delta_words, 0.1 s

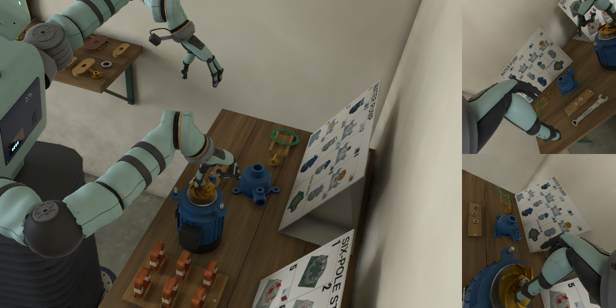R 28 747 739, 0 100 0, 94 0 33, 61, tips 12 -10 103, 13 89 104, 5 37 62. L -30 672 1037, 0 100 0, -96 0 27, 72, tips 13 3 104, 20 -82 105, 5 -82 105. Base. Camera 938, 5 67 74, 100 -8 0

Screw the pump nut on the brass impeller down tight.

R right 5 down 1 away 6 tipaway 0 open 2t502499500i500500500m500500500 L right 0t500500500i500499500 B500500500
